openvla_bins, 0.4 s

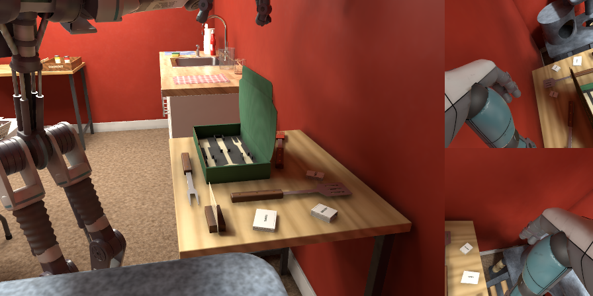R 19 -268 667, 0 92 38, 85 20 -49, 119, tips 21 -14 152, 30 130 154, 6 130 155. L 235 -546 1113, -2 89 46, -45 -42 79, 85, tips 22 -5 153, 30 -111 155, 6 -111 154. Base. Camera 502, -1 -92 -38

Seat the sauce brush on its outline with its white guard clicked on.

128 128 128 128 128 128 255 128 128 128 128 128 128 128 128 128 128 134 111 141 203 161 115 128 119 128 128 139 128 128 139 128 128 128 128
